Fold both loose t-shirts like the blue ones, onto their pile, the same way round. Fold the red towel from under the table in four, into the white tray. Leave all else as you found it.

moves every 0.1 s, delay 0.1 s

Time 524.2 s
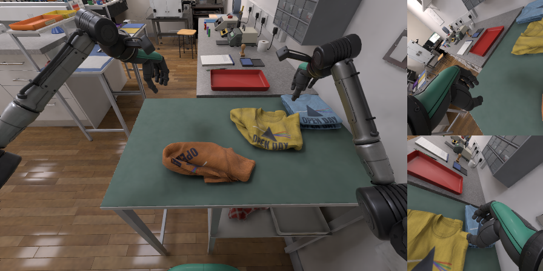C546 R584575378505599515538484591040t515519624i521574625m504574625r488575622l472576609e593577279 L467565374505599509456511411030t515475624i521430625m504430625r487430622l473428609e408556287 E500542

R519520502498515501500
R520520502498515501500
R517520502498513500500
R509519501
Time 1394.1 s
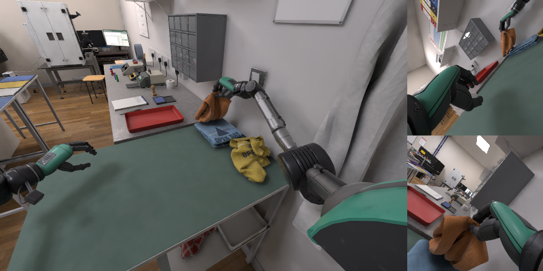C535 R521569440464576554458435563000t517543622i521559626m505557625r488551622l472553609e565567320 L402602360528571565471570435030t515476624i521431625m504430625r488430621l473428609e419587241 E472532

R506509489499499499500
R506509489499499499500
R506509488e507513491
R505509489499500500500e506512491
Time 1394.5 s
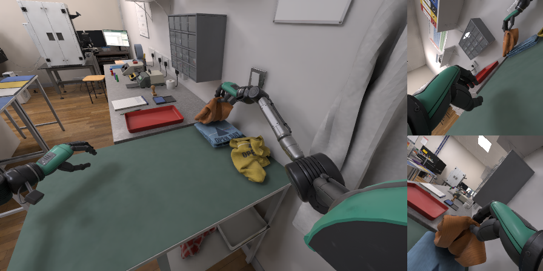C535 R524573435464577553456436563000t517543622i521559626m505557625r488551622l472553609e570572317 L402602360528571565471570435030t515476624i521431625m504430625r488430621l473428609e419587242 E472532

R503506493
R501501498
hold
hold
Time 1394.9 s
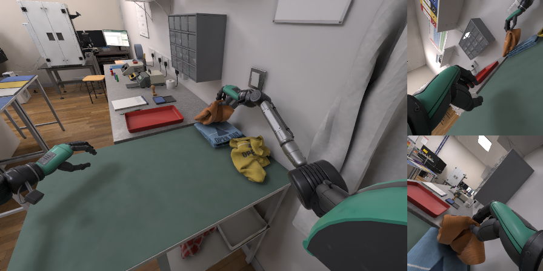C535 R525575433464577552456436564000t517543622i521559626m505557625r488551622l472553609e571575314 L402602360528571565471570435030t515476624i521431625m504430625r488430621l473428609e419587242 E472532

hold
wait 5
Re494503500
hold
hold
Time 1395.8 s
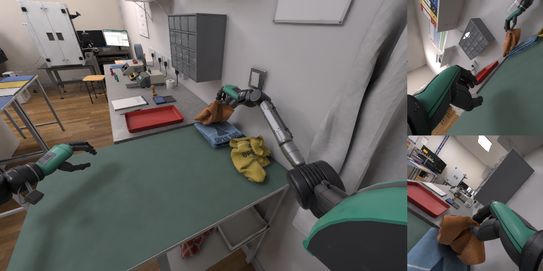C535 R525575433464577552456437564000t517543622i521559626m505557625r488551622l472553609e570576314 L402602360528571565471570435030t515476624i521431625m504430625r488430621l473428609e419587241 E472532

hold
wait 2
R502504495499500499500
R505508490498500498500
R506510488498499498500
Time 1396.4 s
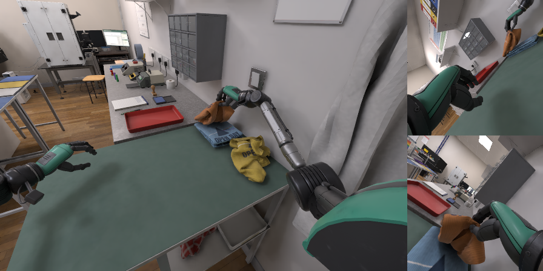C535 R526577431465579551456438565000t517543622i521559626m505557625r488551622l472553609e572577313 L402602360528571565471570435030t515476624i521431625m504430625r488430621l473428609e419587241 E472532

R506510488498499499500
R505511488498500499500
R505511488498500499500
R505510488498499498500
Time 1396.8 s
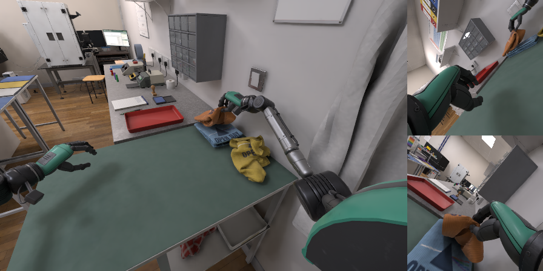C535 R528582425466581549454441566000t517543622i521559626m505557625r488551622l472553609e576580309 L402602360528571565471570435030t515476624i521431625m504430625r488430621l473428609e419587242 E472532

R505510489498499498500
R505510490497499498500
R505511490497499498500
R504511491497499498500
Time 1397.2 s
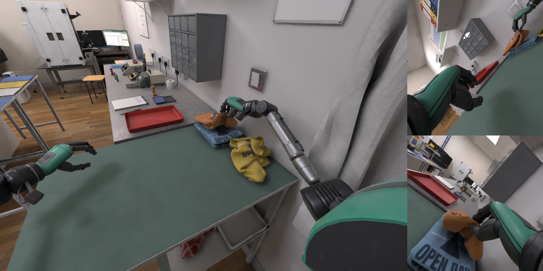C535 R530586421468583546452444567000t517543622i521559626m505557625r488551622l472553609e578582306 L402602360528571565471570435030t515476624i521431625m504430625r488430621l473428609e419587242 E472532

R504511491497500498500
R504511491497500498500
R504511491497499498500e502505494
R504511491497499498500
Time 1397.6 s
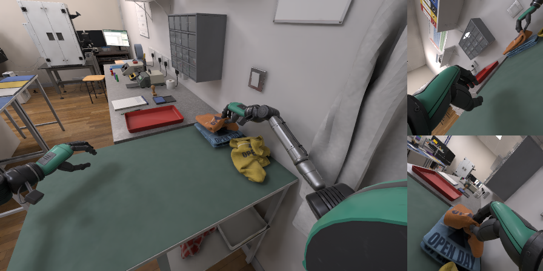C535 R532592417470586542450449569000t517543622i521559626m505557625r488551622l472553609e581583303 L402602360528571565471570435030t515476624i521431625m504430625r488430621l473428609e419587242 E472532

R504511492497500498500l500499500
R503506495
hold
hold
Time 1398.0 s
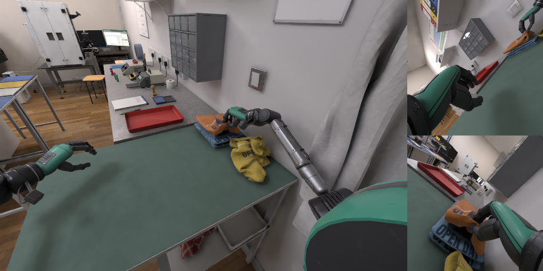C535 R533596414472588539448452571000t517543622i521559626m505556625r488551622l472553609e582585301 L402602360528571565471570435030t515476624i521431625m504430625r488430621l473428609e419587241 E472532

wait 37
R501503497500499500500
R503507494
R503508492501499501500
R503508492
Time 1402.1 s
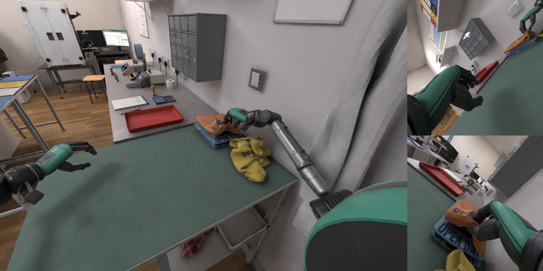C535 R534598413472588539448452570000t517543622i521559626m505556625r488551622l472553609e583586299 L402602360528571565471570435030t515476624i521431625m504430625r488430621l473428609e419587241 E472532

R503508492
R503509493500499500500
R502510494501499501500
R502510495502500502500
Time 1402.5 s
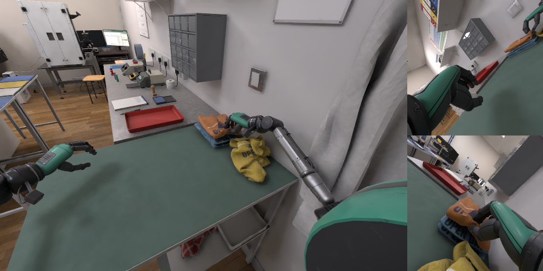C535 R535601410471587540447451569000t517543622i521559626m505556625r488551622l472553609e585588296 L402602360528571565471570435030t515476624i521431625m504430625r488430621l473428609e419587242 E472532

R502509496
R502509496501500501500
R501506497
hold
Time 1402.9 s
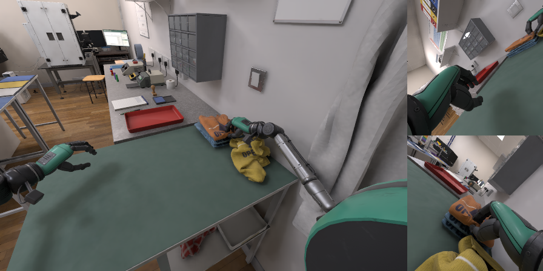C535 R536605408468585542449447568000t517543622i521559626m505557625r488552622l472553609e585590293 L402602360528571565471570435030t515476624i521431625m504430625r488430621l473428609e419587242 E472532

hold
hold
hold
hold
hold
hold
R500501500500500500500
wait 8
R501499498t501520491i499483493m500494497r500501500l500502500
R502497496t499509497i500490497m499497499r500504500l500505500
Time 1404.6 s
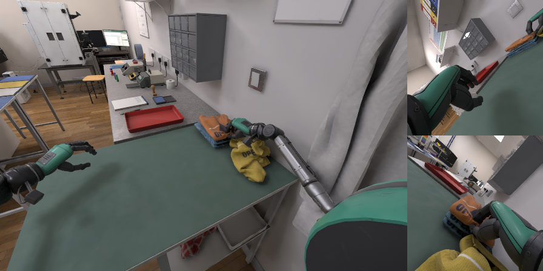C535 R536605408468585542449447568000t517543622i521559626m505557625r488552622l472553609e585590292 L402602360528571565471570435030t515476624i521431625m504430625r488430621l473428609e419587242 E472532

R503496496t498491501i500503499m499507500r500507499l500513500
R503495495t498492502i500501499m500503500r500507500l500507500
R503494495t498485502i500507499m500508500r500508500l500508500
R502493495t499484501i500512500m500510500r500509500l501509500
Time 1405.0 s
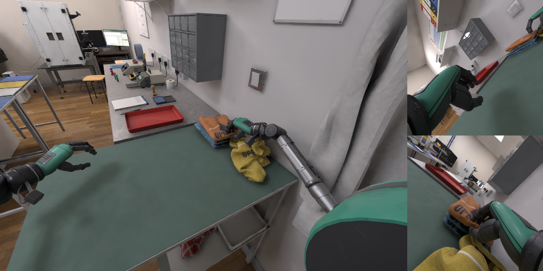C535 R537603406468585542449447568010t516536624i521560625m504561625r488559621l472563609e587590291 L402602360528571565471570435030t515476624i521431625m504430625r488430621l473428609e419587241 E472532

R501495497t500488500m500510500r500509500
Rt500494500r500509500l500507500
hold
hold
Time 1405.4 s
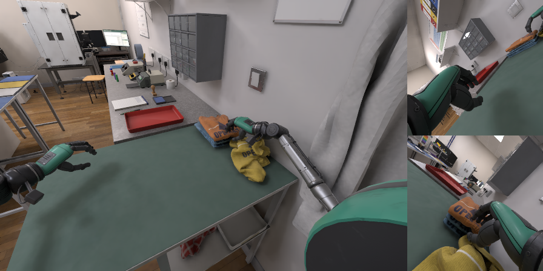C535 R538602405468585542449447568034t515522624i521572625m504571625r488570622l473572610e588590290 L402602360528571565471570435030t515476624i521431625m504430625r488430621l473428609e419587242 E472532

hold
R500499499r500501500l500501500
R501494497499500499500t500499500m500501500l500502500
R501489495
R502486494498500499500
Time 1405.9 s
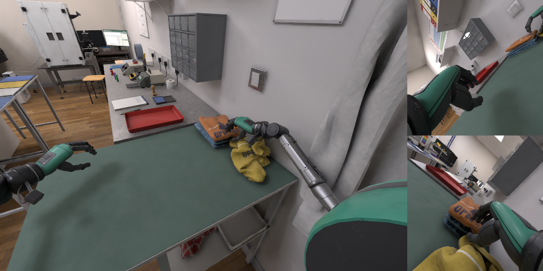C535 R538600404469586542448448568035t515522624i521572625m504572625r488573622l472574610e589589290 L402602360528571565471570435030t515476624i521431625m504430625r488430621l473428609e419587241 E472532

R501485493498500498500t500498500i500502500m500502500r500502500l500502500
R499482494497500498500
R496480495497501498500i500502500
R495478496497501497500
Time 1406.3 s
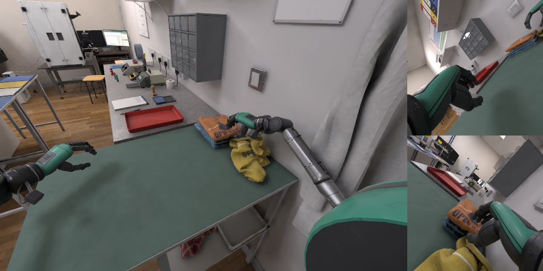C535 R538593401471588538447452570039t515520624i521574625m504574625r488574622l472576610e591587291 L402602360528571565471570435030t515476624i521431625m504430625r488430621l473428609e419587242 E472532

R495478496496501497500
R495478496496501497500
R495478496496501498500
R495477495496501498500
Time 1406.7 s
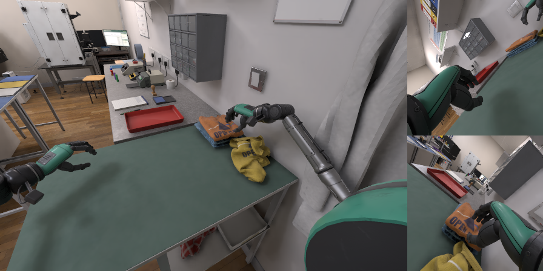C535 R536585400476591534447458573039t515520624i521574625m504574625r488575622l472577610e592584295 L402602360528571565471570435030t515476624i521431625m504430625r488430621l473428609e419587241 E472532

R495479495497501497500
R497487497498501498500
hold
hold
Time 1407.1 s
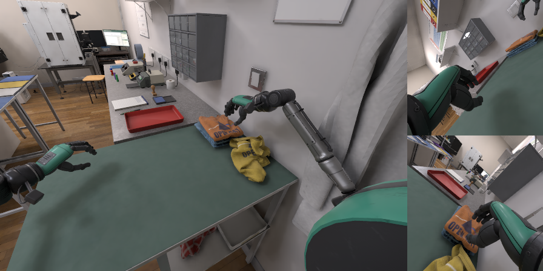C535 R534577398479593530447463576039t515520624i521574625m504574625r488575622l472577610e592579299 L402602360528571565471570435030t515476624i521431625m504430625r488430621l473428609e419587242 E472532

hold
hold
Re488510501
R499499500e475518501
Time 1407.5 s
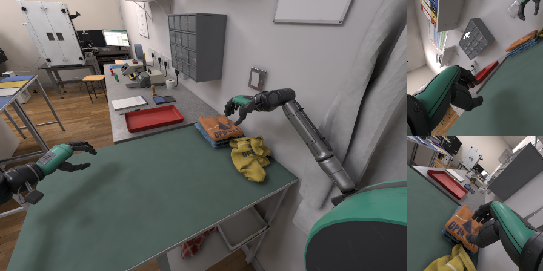C535 R534577398479593530447463576039t515520624i521574625m504574625r488575622l472577610e592579299 L402602360528571565471570435030t515476624i521431625m504430625r488430621l473428609e419587241 E472532

Re470520502
Re470517502
Re469516502
R500499500e471512502
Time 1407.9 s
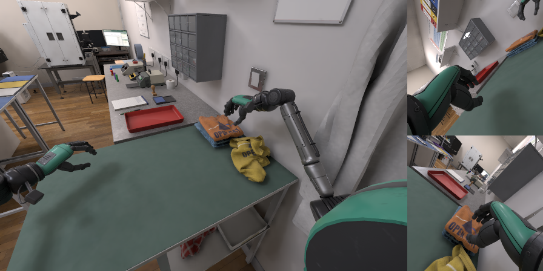C535 R534577398479593530447463576040t515520624i521574625m504574625r488575622l472577610e581587299 L402602360528571565472570435030t515476624i521431625m504430625r488430621l473428609e419587241 E472532

Re482506501
hold
hold
hold
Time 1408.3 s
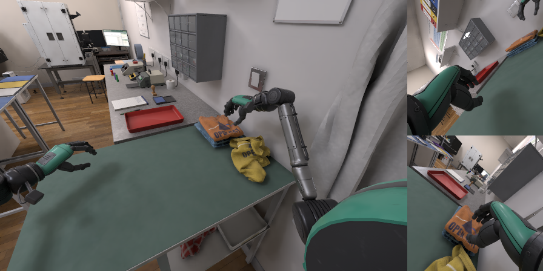C535 R534577398479593530447463576040t515520624i521574625m504574625r488575622l472577610e573591300 L402602360528571565471570435030t515476624i521431625m504430625r488430621l473428609e419587242 E472532

R500499500 L500499500
R500494500e506493499 L500493500e503494502
R500485499e511482498 L500485500e506485504
R501477499e513473498 L501477499e507477504
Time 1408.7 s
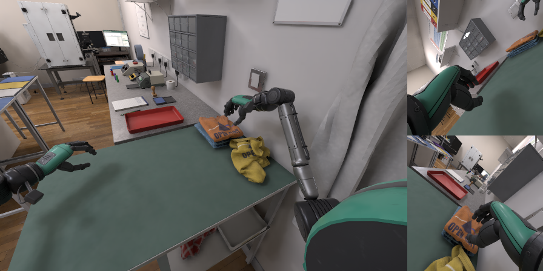C534 R534577398479593530447463576040t515520624i521574625m504574625r488575622l472577610e575590300 L402602361528571565472571435030t515476624i521431625m504430625r488430621l473428609e420587243 E472532

R501474499e512470499 L501473499e506474503
R500475499e510471499 L500475499500500500500e504474503
R500478500e508474498 L500479500e504475503
R500479501e508475498 L499480500e504476503
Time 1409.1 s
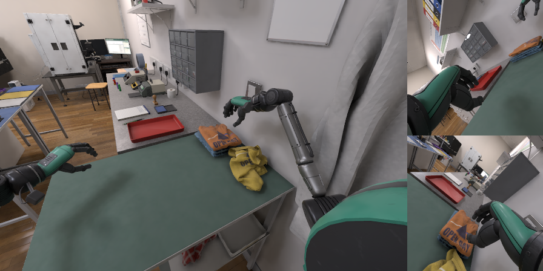C533 R533576401479593530447463576040t515520624i521574625m504574625r488575622l472577610e577589303 L401601363528571565471571435030t515476624i521431625m504430625r488430621l473428609e420587246 E472532

R499482500e507476498 L500482500e504476503
R500483500e507476497 L500483500e504476502
R500485500e508477496 L500486500e504476503
R500492500e508482496 L500492499e503482503
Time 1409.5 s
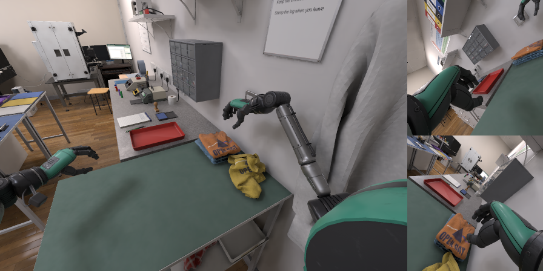C533 R532577402479593530447463576040t515520624i521574625m504574625r488575622l472577610e579587303 L400602364528571565471571435030t515476624i521431625m504430625r488430621l473428609e421586249 E472532

Re505492497 Le502493502
hold
hold
hold
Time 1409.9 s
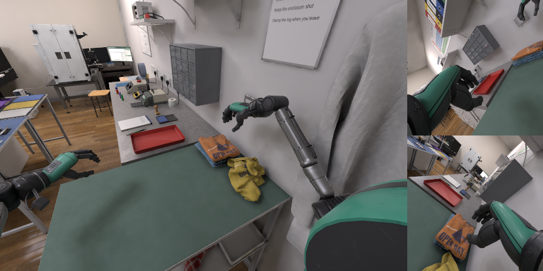C532 R531580403479593530446463576040t515520624i521574625m504574625r488575622l472577610e581586303 L400605364528571565472571435030t515476624i521431625m504430625r488430621l473428609e422585250 E472532

R501499499500501500500
R506503493499507500500
R510507488498513499500 L500499500
R512508486498516499500
